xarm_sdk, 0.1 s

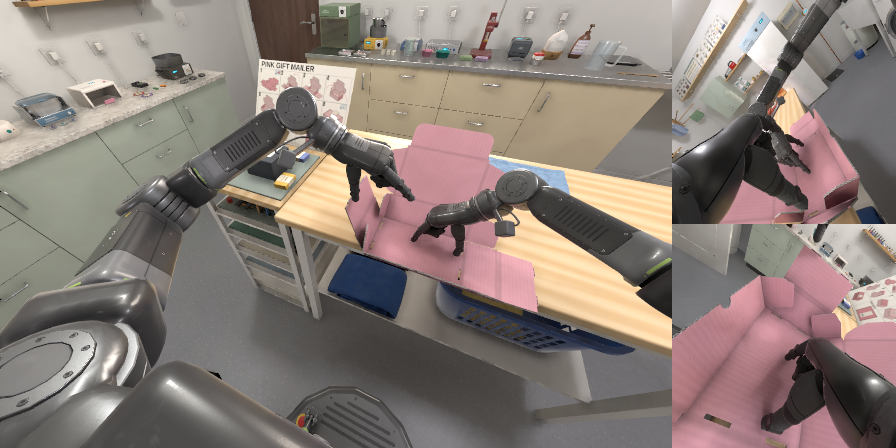R 535 -34 865, -9 1 -100, 6 100 1, 64, tips 15 -9 122, 15 97 126, 6 43 74, -10 40 66, -21 39 60. L 464 106 1038, 13 -35 -93, 2 94 -35, 73, tips 15 13 123, 15 -106 123, 6 -43 74, -10 -40 66, -22 -39 59. Base. Head 24 44. Camera 98 35 1354, 61 29 -74, 41 -91 -3
right.set_servo_cartesian([534.6, -34.2, 865.5, 179.6, -5.1, 176.8])
right.set_gripper_position(571)
right.move_thumb(15.1, -9.2, 122.4)
right.move_index(15.1, 97.3, 126.0)
right.move_middle(6.2, 43.2, 74.5)
right.move_ring(-10.2, 40.3, 66.2)
right.move_little(-21.2, 39.1, 60.0)
left.set_servo_cartesian([464.0, 105.5, 1037.6, -159.6, 7.3, -178.4])
left.set_gripper_position(642)
left.move_thumb(14.9, 12.9, 122.8)
left.move_index(15.0, -105.8, 123.5)
left.move_middle(6.3, -43.4, 73.9)
left.move_ring(-9.6, -40.2, 66.2)
left.move_little(-21.6, -38.6, 59.3)
base.move(0.0, 0.0, 0.0)
head.move(24.1, 44.0)

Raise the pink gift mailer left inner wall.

right.set_servo_cartesian([535.3, -35.8, 915.8, 179.8, -5.2, 176.6])
right.set_gripper_position(536)
right.move_thumb(15.2, -8.9, 123.1)
right.move_index(16.0, 94.2, 126.9)
right.move_middle(6.2, 43.1, 74.4)
right.move_ring(-10.2, 40.5, 66.2)
right.move_little(-20.7, 39.1, 59.8)
left.set_servo_cartesian([465.3, 102.2, 1051.0, -165.7, 7.7, -179.2])
left.move_thumb(15.0, 11.7, 122.6)
left.move_index(14.9, -105.9, 123.4)
left.move_middle(6.3, -43.6, 74.0)
left.move_ring(-9.7, -40.3, 66.4)
left.move_little(-21.2, -39.2, 58.9)
base.move(0.1, 0.0, 0.0)
